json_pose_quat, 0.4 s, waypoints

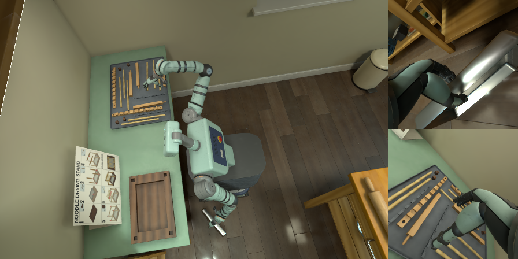R 408 -417 985, 0 0 -100, 100 0 0, 81, tips 13 -10 103, 18 89 104, 3 90 105. L 121 379 161, -17 -12 -98, -80 -56 20, 34, tips 14 -16 105, 18 -61 106, 3 -63 105. Base. Camera 154 515 2300, 2 -42 -91, -99 10 -6
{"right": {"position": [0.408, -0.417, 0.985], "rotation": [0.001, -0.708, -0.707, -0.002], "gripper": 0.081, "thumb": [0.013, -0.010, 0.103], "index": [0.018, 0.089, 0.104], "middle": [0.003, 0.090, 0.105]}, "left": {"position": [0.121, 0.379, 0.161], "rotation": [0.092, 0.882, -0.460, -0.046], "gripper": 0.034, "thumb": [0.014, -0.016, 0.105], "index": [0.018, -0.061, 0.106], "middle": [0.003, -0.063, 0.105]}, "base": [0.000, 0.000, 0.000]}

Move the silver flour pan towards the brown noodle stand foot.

{"left": {"position": [0.120, 0.379, 0.161], "gripper": 0.017, "thumb": [0.015, -0.025, 0.103], "index": [0.017, -0.052, 0.104], "middle": [0.003, -0.062, 0.105]}}
